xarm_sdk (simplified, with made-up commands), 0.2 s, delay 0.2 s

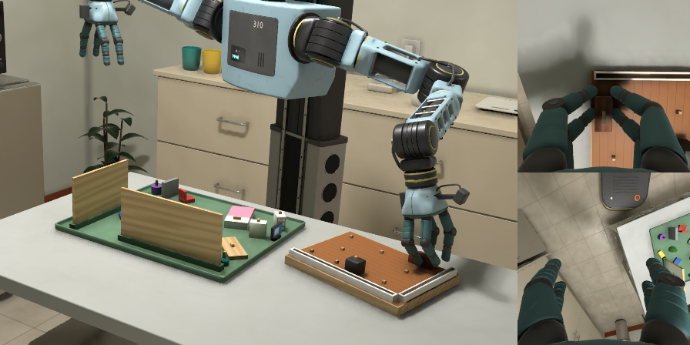R 432 -196 294, 0 0 -100, 0 100 0, 112, tips 19 -66 131, 19 66 131, -19 66 131, -19 -66 131. L 204 687 46, -4 30 -95, 99 10 -1, 17, tips 19 16 131, 19 -17 131, -19 -18 131, -19 18 131. Base. Camera 1240 1401 577, -61 -73 -31, -78 63 6
right.set_servo_cartesian([431.8, -196.0, 294.4, -180.0, -0.1, 180.0])
right.set_gripper_position(850)
right.move_thumb(18.6, -65.9, 131.2)
right.move_index(18.6, 65.7, 131.2)
right.move_middle(-18.6, 65.7, 131.2)
right.move_ring(-18.6, -65.7, 131.2)
left.set_servo_cartesian([204.2, 686.9, 46.0, -179.6, -17.8, 95.6])
left.set_gripper_position(128)
left.move_thumb(18.6, 16.5, 130.9)
left.move_index(18.6, -16.6, 131.1)
left.move_middle(-18.6, -18.1, 131.5)
left.move_ring(-18.6, 17.9, 131.4)
base.move(0.0, 0.0, 0.0)

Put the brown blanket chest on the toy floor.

right.set_servo_cartesian([432.0, -196.3, 294.3, -180.0, -0.1, 180.0])
left.set_servo_cartesian([203.7, 687.2, 39.3, -179.6, -17.9, 95.6])
left.set_gripper_position(132)
left.move_thumb(18.6, 16.5, 130.6)
left.move_index(18.6, -16.9, 131.2)
left.move_middle(-18.6, 9.8, 118.5)
left.move_ring(-18.6, -8.1, 119.4)
